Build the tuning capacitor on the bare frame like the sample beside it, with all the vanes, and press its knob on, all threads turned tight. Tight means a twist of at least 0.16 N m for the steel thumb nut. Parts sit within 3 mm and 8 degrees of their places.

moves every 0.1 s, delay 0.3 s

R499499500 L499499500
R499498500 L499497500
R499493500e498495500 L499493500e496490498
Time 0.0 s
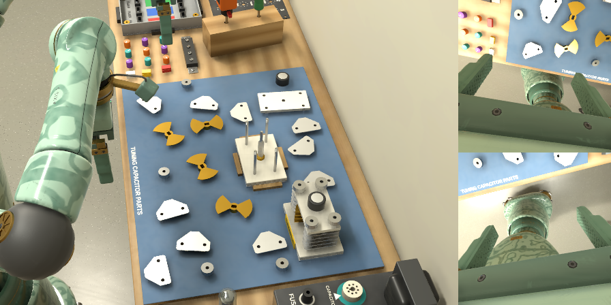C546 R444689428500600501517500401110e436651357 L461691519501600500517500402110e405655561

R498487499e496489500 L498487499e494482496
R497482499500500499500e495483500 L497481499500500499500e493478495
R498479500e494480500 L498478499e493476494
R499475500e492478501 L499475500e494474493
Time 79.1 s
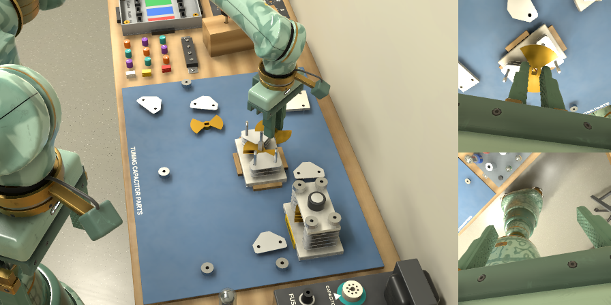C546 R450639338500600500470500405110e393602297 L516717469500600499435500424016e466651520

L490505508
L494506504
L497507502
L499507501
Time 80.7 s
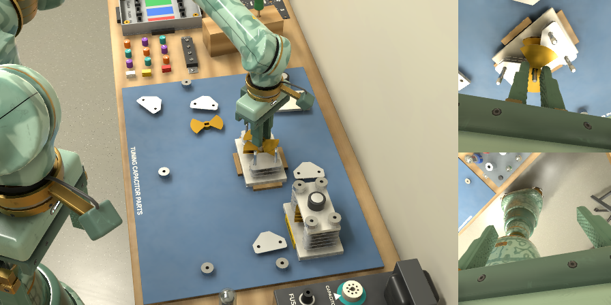C546 R450639339500600500470500405110e393602297 L510728473500600500435500424016e462655524

L499509500
L499511500
L499509500
L500504500
L500501500
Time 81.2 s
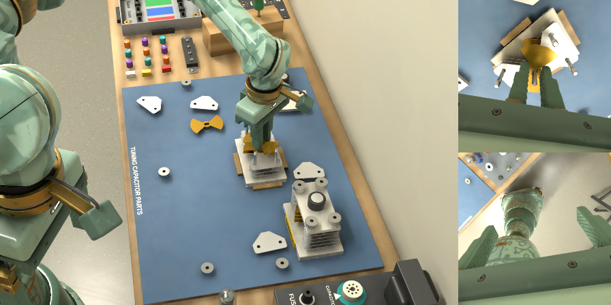C546 R450639339500600500470500405110e393602297 L510730473500600500435500424016e462656524

hold
L499500500
hold
L499500500500500500510
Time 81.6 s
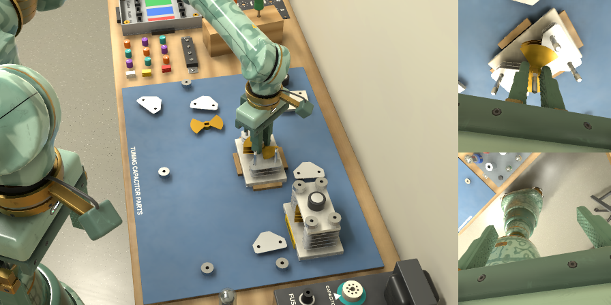C546 R450639339500600500470500405110e393602297 L510733473500600500435500424016e462657523

hold
L500500500
L500500500
L500498500
L499491501
L497482504500502500500
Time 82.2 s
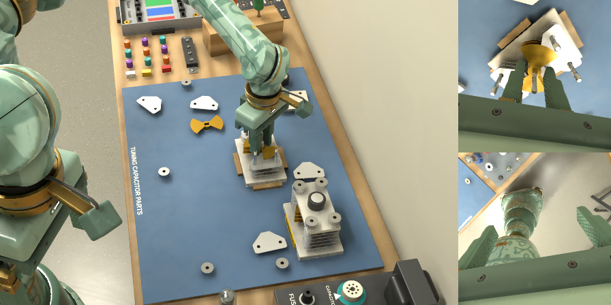C546 R450639339500600500470500405110e393602297 L510733473500600500435500424026e462657523

L490478513500509500500
L482480525500517500500
L472488538500526500500
L466496547500532500500
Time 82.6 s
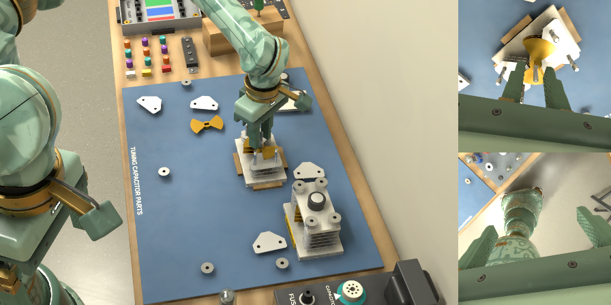C546 R450639338500600500470500405110e393602297 L509728474500600500433500426026e462655525

L464500551500534500500
L464503551500534501540
L465514548500533501540
L468525543500530500540
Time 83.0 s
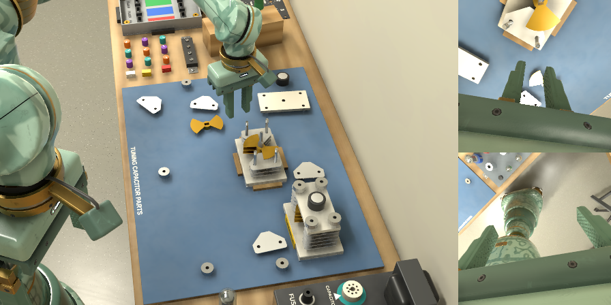C546 R450639339500600500470500405110e393602297 L499724489501600500411501454026e448650538

L477527531500522500516
L487524518501513500500
L495515508
L499505502500501500500
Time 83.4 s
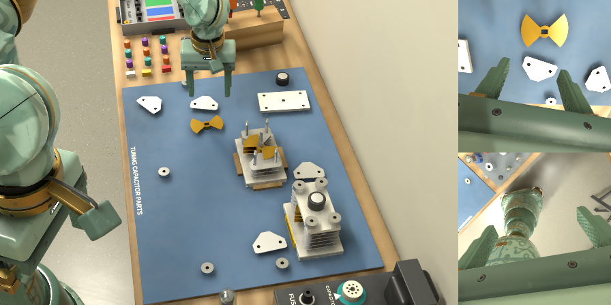C546 R450639339500600500470500405110e393602297 L482732512501600499400501505066e431643548

hold
L499499500
hold
hold
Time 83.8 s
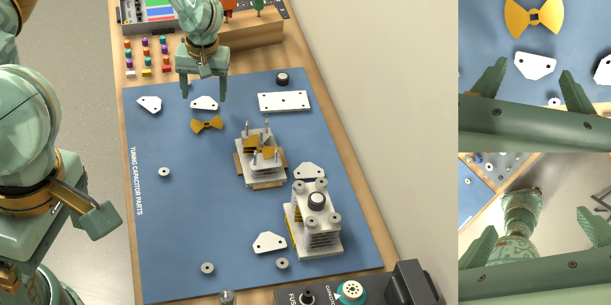C546 R450639338500600500470500405110e393602297 L480737515501600500401501513073e429643549

L500502500
L500506500
L499511499
L499514499
L500512500
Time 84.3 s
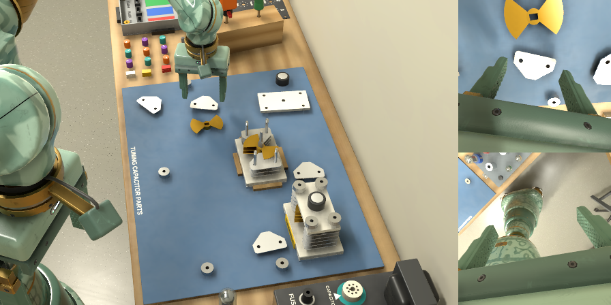C546 R450639339500600500470500405110e393602297 L480737515501600500401501513073e429643549

L500508500
hold
L500501500500500500460
L500500500500500500460
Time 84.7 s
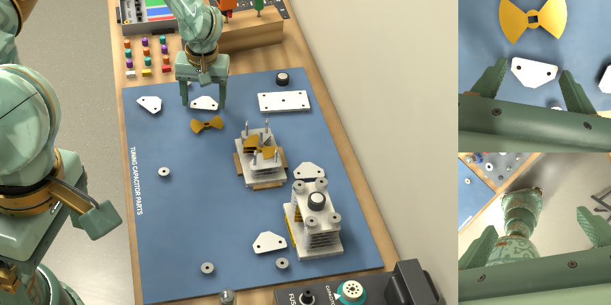C546 R450639339500600500470500405110e393602297 L480743515501600500401501513073e431645548

L499500500500500500460
L499500500500500500490
L499498500500500500490
L500491500500500500490
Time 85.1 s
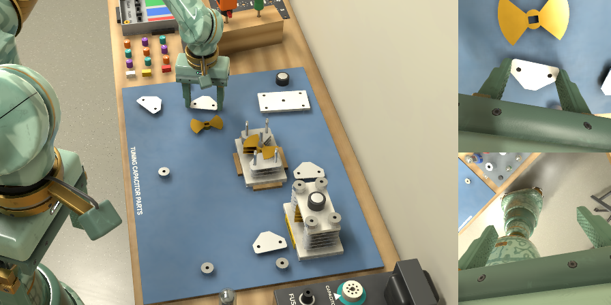C546 R450639339500600500470500405110e393602297 L480744515501600500401501513061e432645547

L501482499
L504467492500498500500
L510455482500497500500
L519453467500495501500
L526459455500493501500
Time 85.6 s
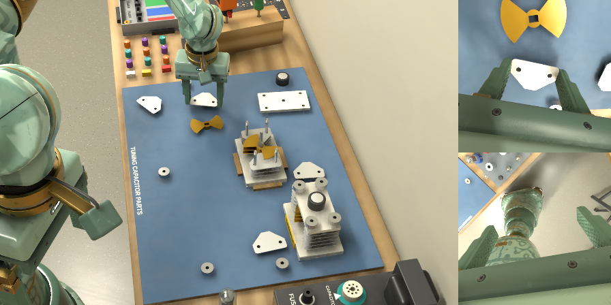C546 R450639339500600500470500405110e393602297 L480740515501600500401501513061e430644548

L531473447500492500500e541515480
L532488445500492500500e548515472
L532495445500492500500e549514466
L531498445500492499500
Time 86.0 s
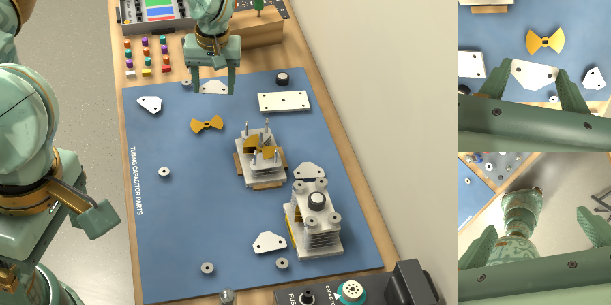C546 R450639339500600500470500405110e393602297 L488721502500600500400500505061e435644546

L531500446500492499500
L530500448500492499500
L524500457500494499500
L516500470500496499500
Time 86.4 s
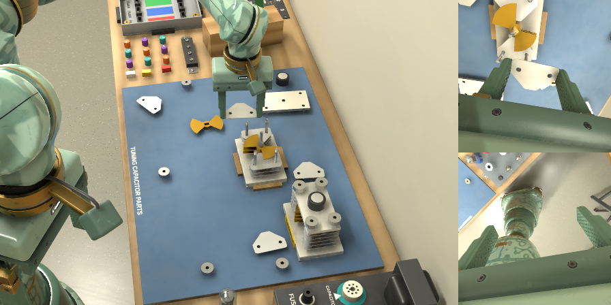C546 R450639339500600500470500405110e393602297 L502718478500600500400500493061e456650532

L508499485
L502499496499499500500
L500500500
hold
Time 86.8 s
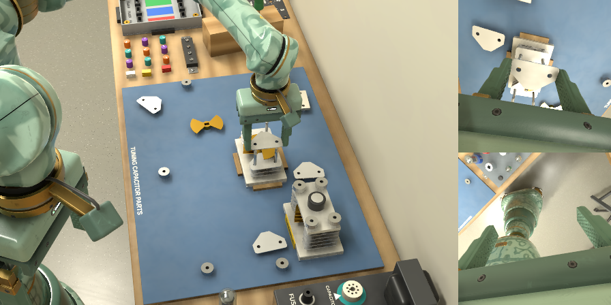C546 R450639338500600500470500405110e393602297 L512718459500600501401500483061e469654516

hold
hold
L498500504
L498502508
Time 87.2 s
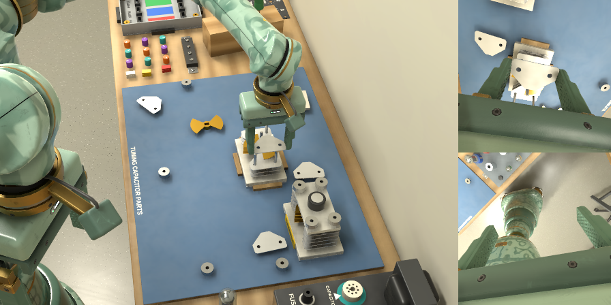C546 R450639339500600500470500405110e393602297 L513718458500600500402500482061e469654515

L498506510
L497510511
L498511507
L499509503
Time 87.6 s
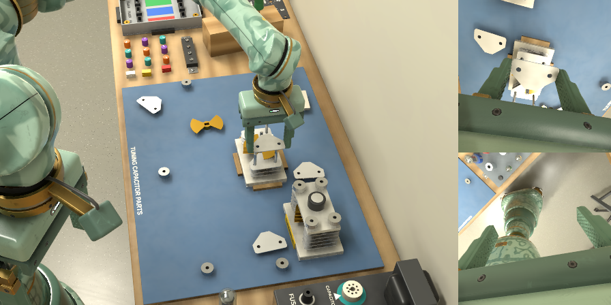C546 R450639338500600500470500405110e393602297 L513718459500600500402500482061e468654516

L499506501
L499504500
hold
hold
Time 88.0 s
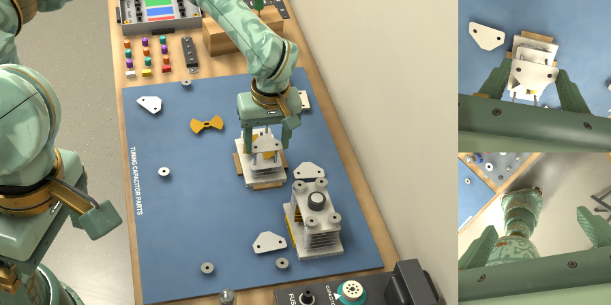C546 R450639339500600500470500405110e393602297 L512723462500600500402500482061e467656518

hold
L500502500
L500507500
L500513500
L500517500
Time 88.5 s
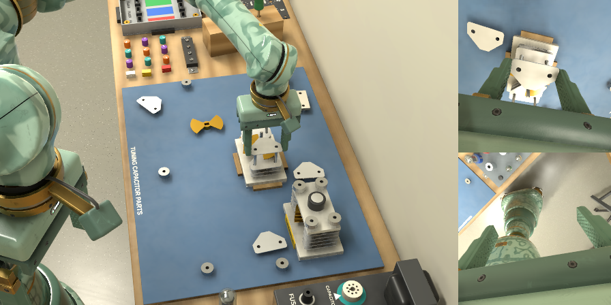C546 R450639339500600500470500405110e393602297 L512724462500600500402500483061e467656517

L499515500
L499511500
L499506500
L500502500
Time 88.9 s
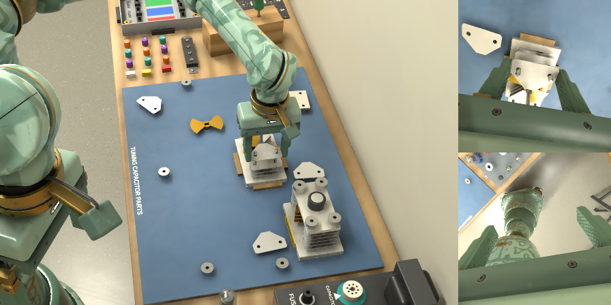C546 R450639339500600500470500405110e393602297 L512728462500600500402500482061e467659516

hold
hold
hold
L500500500500500500510
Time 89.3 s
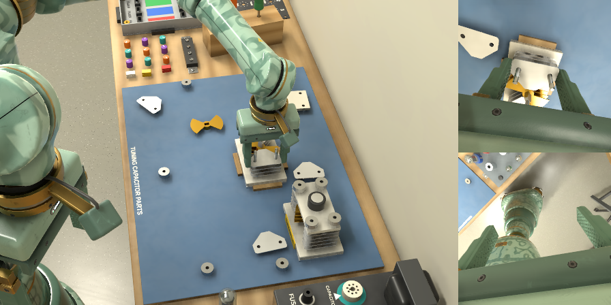C546 R450639339500600500470500405110e393602297 L512732462500600500402500483061e467660516

L500500500500500500509
hold
hold
L499493500
L499481500
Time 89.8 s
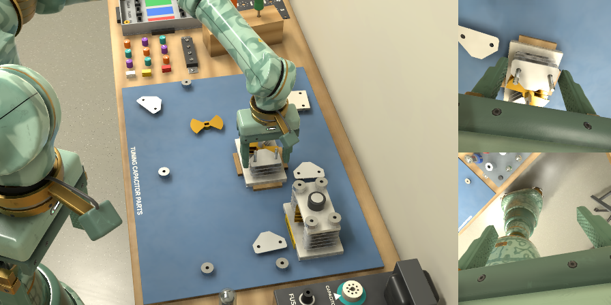C546 R450639338500600500470500405110e393602297 L512732462500600500402500483070e467660516

L496473503500497500500
L490472508500491500500
L480478518500480500500
L467489528500467500500
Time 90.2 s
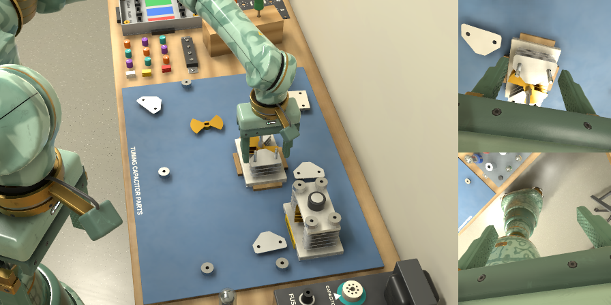C546 R450639339500600500470500405110e393602297 L512729462500600500402500482070e467658517

L457498536500458501500
L452500540500453501500
L451500541500452501500
L451500541500452501500
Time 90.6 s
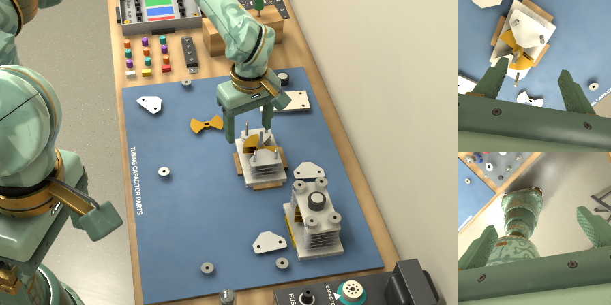C546 R450639338500600500470500405110e393602297 L501720472501600500415501447070e460652527

L451501541500452501503
L450502541500451501500
L450508541500451501500e443479519
L451518541500452501500e445481513
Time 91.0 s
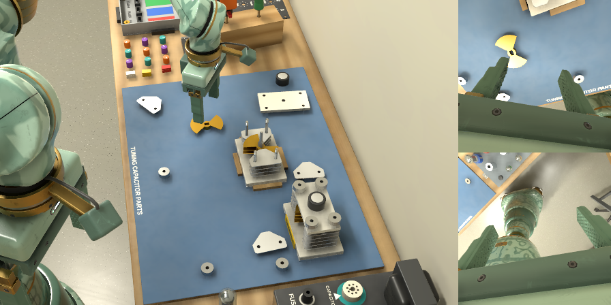C546 R450639339500600500470500405110e393602297 L483720488501600500464500407070e440646544

L456527536500456500500
L462534531500463500500
L474530522500475501500
L487518511500487501500
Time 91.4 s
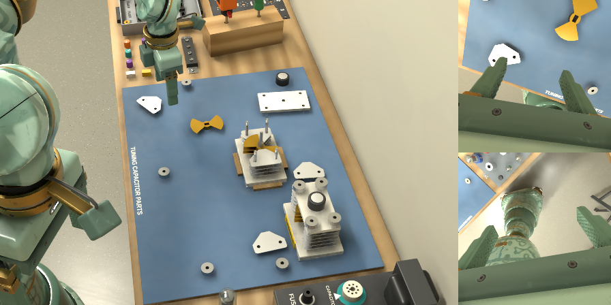C546 R450639339500600500470500405110e393602297 L461724506500600500537500407073e415637552

L495508504
hold
hold
hold
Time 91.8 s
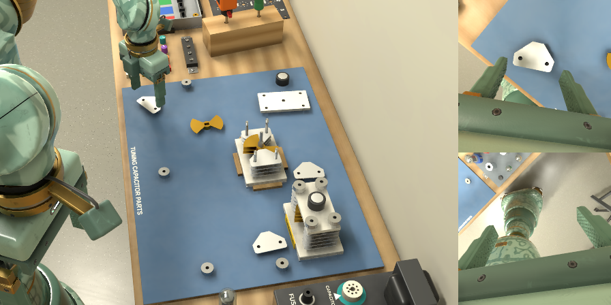C546 R450639339500600500470500405110e393602297 L449736515500600499571499430073e409634553

L500503500
L500507500
L500511499
L500514499
L499513500
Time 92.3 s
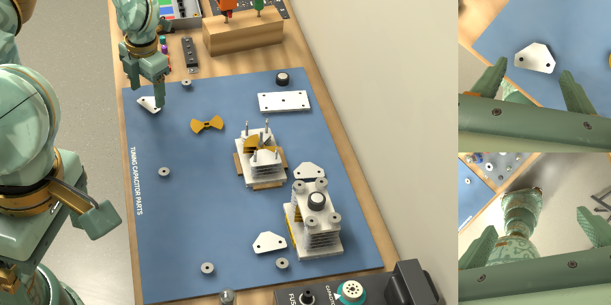C546 R450639339500600500470500405110e393602297 L449737516500600500571500430073e409634553

L500508500
L500503500
L499501500500500499460
L499500500500500499460
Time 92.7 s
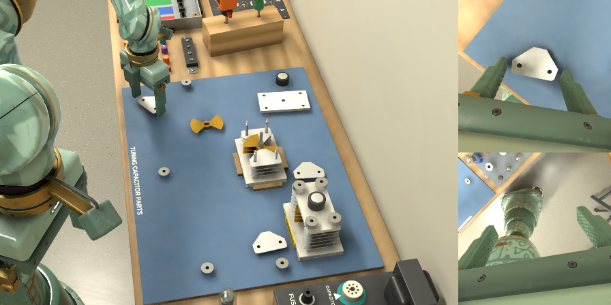C546 R450639339500600500470500405110e393602297 L449743516500600500571500430073e414637552

L500499500500500500460
L500499500500500500490
L500499500500500500490
L500492500500500500490
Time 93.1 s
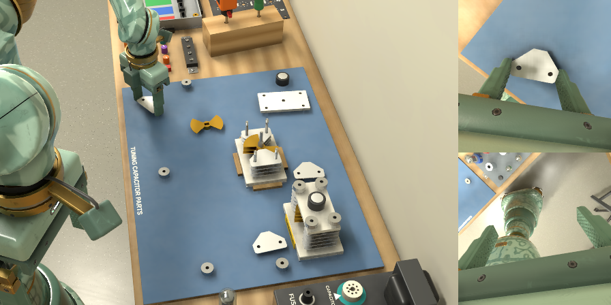C546 R450639339500600500470500405110e393602297 L449744516501600500571499430061e414637552

L501482500500501500500e486495501
L507467496500508500500e482493501
L517455490500518500500e488493500
L530454482501531500500e507500499
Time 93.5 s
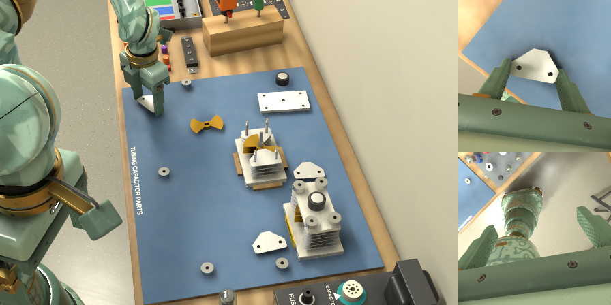C546 R450639339500600500470500405110e393602297 L449743516501600500571499430061e413636552

L542460476501544500500
L549473472500551500500
L551487470500553501500
L552496470500554500500
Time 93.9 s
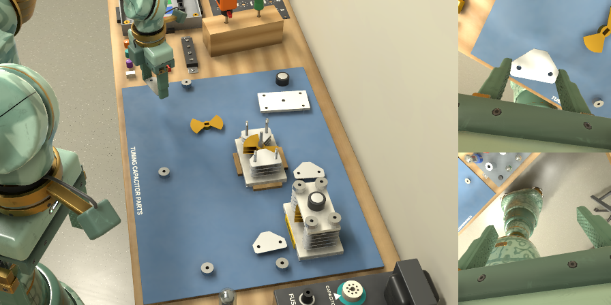C546 R449639339500600500470500405110e393602297 L454728513501600500556499417061e409634553

L552499469499554499500
L551499469500553499500
L551499470500552499500
L548500472500550499500e542510471
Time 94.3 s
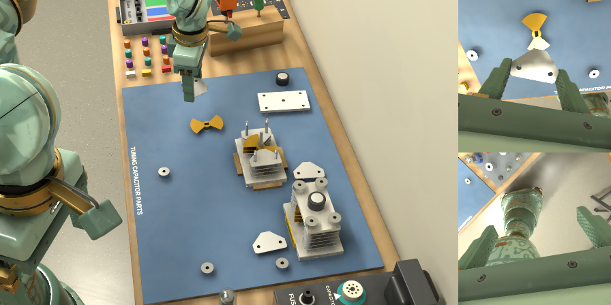C546 R450639339500600500470500405110e393602297 L478718499500600500472500404061e430642548

L541501476500544499500e535507472
L529499484500530499500
L515500492500516499500
L506500497500507499500
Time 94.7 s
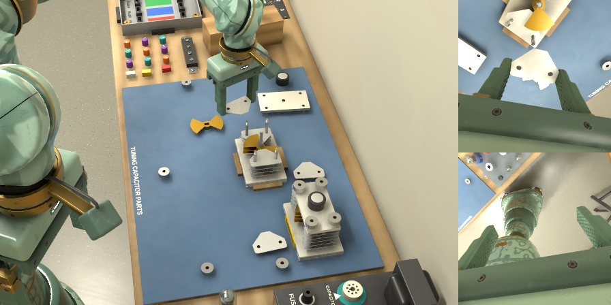C546 R450639339500600500470500405110e393602297 L500718486499600500412499453061e451649536

hold
hold
L499501502
L499502505
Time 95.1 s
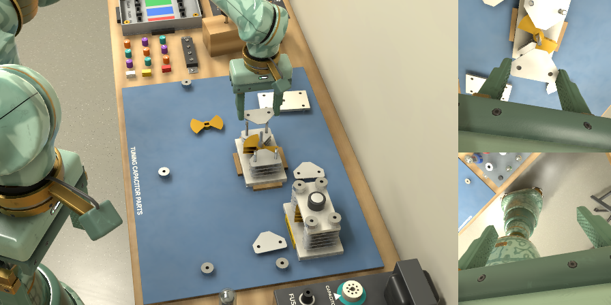C546 R450639338500600500470500405110e393602297 L509718481500600500402500482061e457651530

L499506508
L499510508
L499511505
L499509501
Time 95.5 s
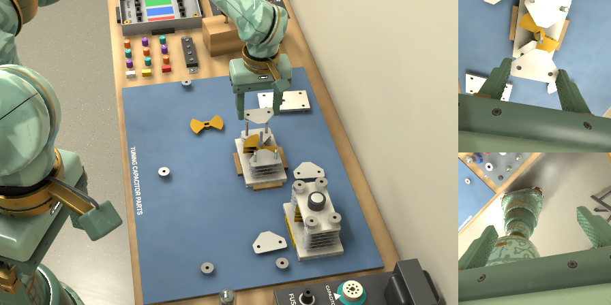C546 R450639338500600500470500405110e393602297 L509718482500600500402500482061e457651531

L499506500
L499504500
hold
L500500500
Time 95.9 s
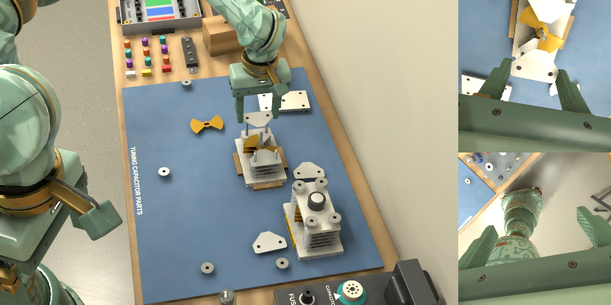C546 R450639339500600500470500405110e393602297 L509723484500600500402500482061e456652531

hold
hold
L499503500
L499507500
L500512500
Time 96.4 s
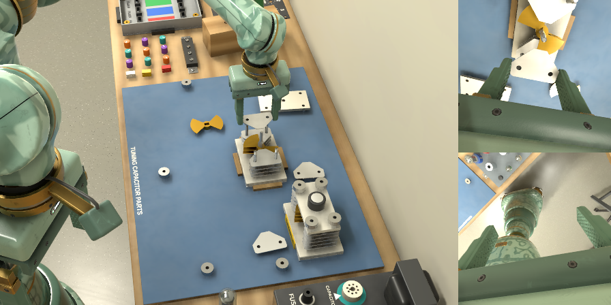C546 R450639339500600500470500405110e393602297 L509724484500600500402500482061e456652531

L500516500
L500516500
L500512500
L499506500
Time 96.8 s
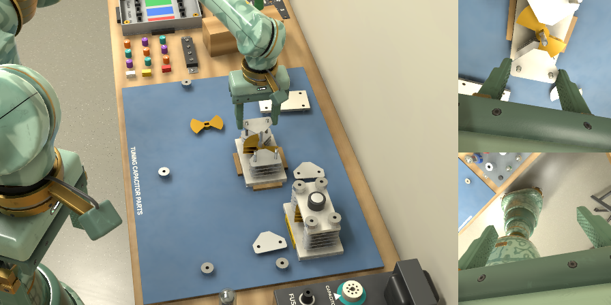C546 R450639339500600500470500405110e393602297 L509728484500600500402500482061e456654531

hold
hold
L500500500500500500510
L500500500500500500509
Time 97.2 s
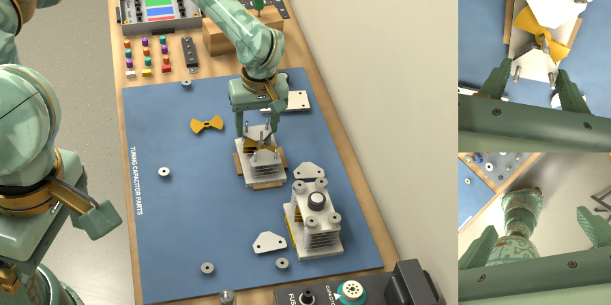C546 R450639339500600500470500405110e393602297 L508732484500600500402500482061e457656530

hold
hold
L500493500
L499481501
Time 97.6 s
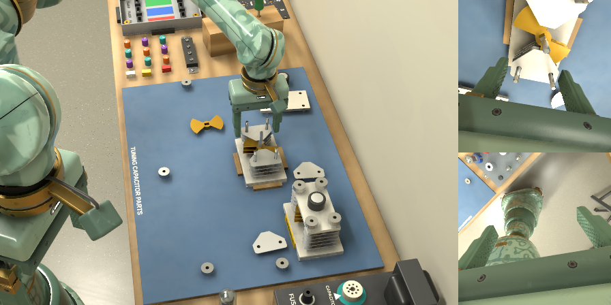C546 R450639339500600500470500405110e393602297 L509733484500600500402500482070e457656530

L496473502500494500500
L491472505500485500500
L484478510500472500500
L476490515500459500500
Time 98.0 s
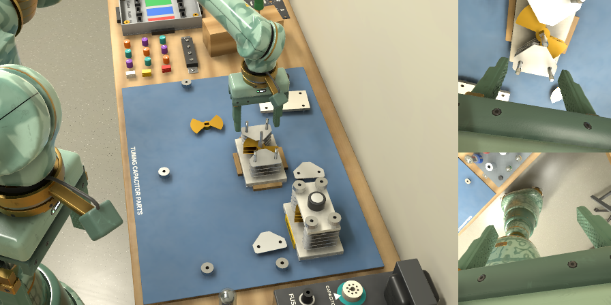C546 R450639339500600500470500405110e393602297 L508727484500600500402500481070e456654530

L471499517500450500500
L469503518500447501500
L469511518500447501461
L470524518500447500500
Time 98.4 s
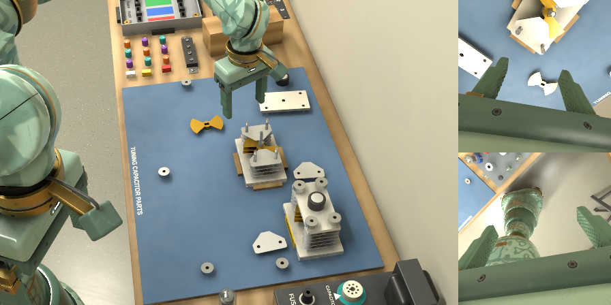C546 R450639339500600500470500405110e393602297 L500720489501600500423501436070e450649537

L473532516500454500500
L479532512499464500500
L487525508499477500500
L494514504500489500500
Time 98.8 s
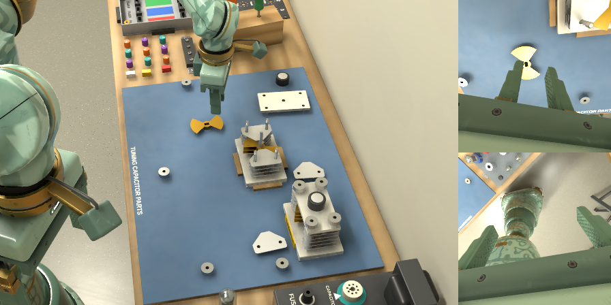C546 R450639338500600500470500405110e393602297 L487728497501600500493500400031e439647544

L498505501
hold
hold
L500502500
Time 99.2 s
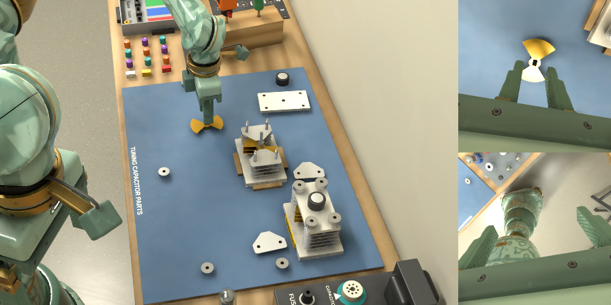C546 R450639339500600500470500405110e393602297 L482737500501600500522500403031e437647545

L501506499
L500511499
L500513500
L500511500
L499507501
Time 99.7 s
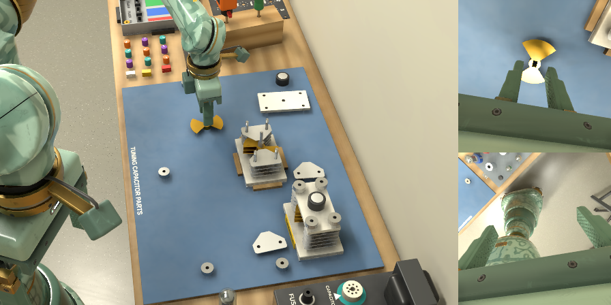C546 R450639339500600500470500405110e393602297 L482738500501600500522500402031e438648545

L499503500
L500501500500500500469
L500500500
hold
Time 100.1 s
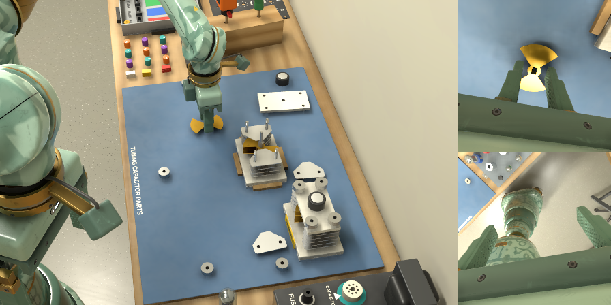C546 R450639339500600500470500405110e393602297 L482743500501600500522500402031e439650544

hold
L500498500
L500491500
L501482499500501500500
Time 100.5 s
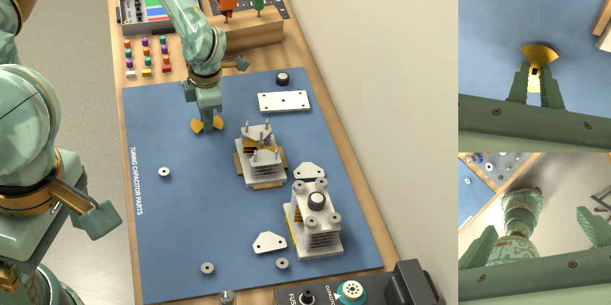C546 R450639339500600500470500405110e393602297 L482744500501600500522500402016e439650544

L506467494500505500500
L514455486500512500500
L527454474500522500500
L539459464500530500500e535503479
